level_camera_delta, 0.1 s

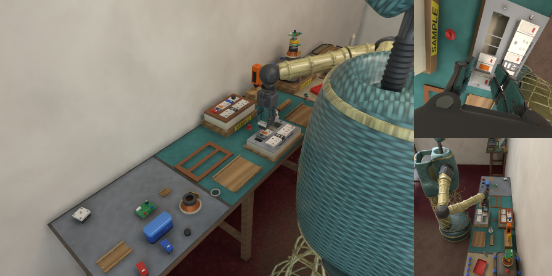R 226 809 1176, -1 100 1, 74 1 -68, 45. Camera 933, -3 61 79, 100 6 0

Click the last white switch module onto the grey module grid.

R534509530501500499490
